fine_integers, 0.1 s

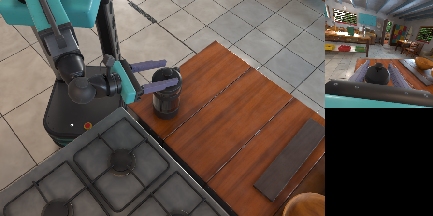R 429 517 178, -46 86 -23, 88 48 1, 70. Camera 972 512 849, -52 -1 -85, -4 100 2
42900,51695,17798,-9500,-16108,-7649,6955

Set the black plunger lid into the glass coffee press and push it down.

43791,50177,20245,-9500,-16131,-7639,6955
